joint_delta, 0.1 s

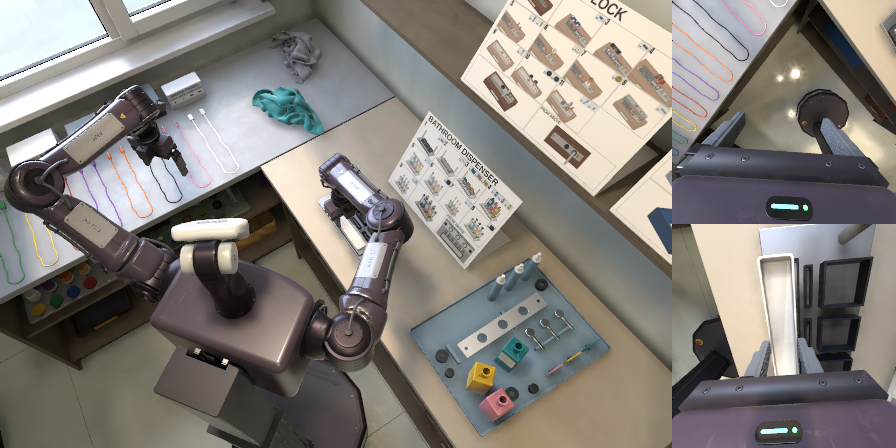R joints 89 2 -113 58 -69 11 96, 560 -14 847, 0 0 -100, 79 -61 0, 39. L joints -1 137 1 105 -74 44 112, 398 444 1152, 0 0 -100, 0 -100 0, 110. Torso joints 739. Base. Camera -190 -356 2190, 46 23 -86, 35 -93 -6

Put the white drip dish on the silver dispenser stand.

R494500499498505494501490 L500500499499500500499500 B500500500
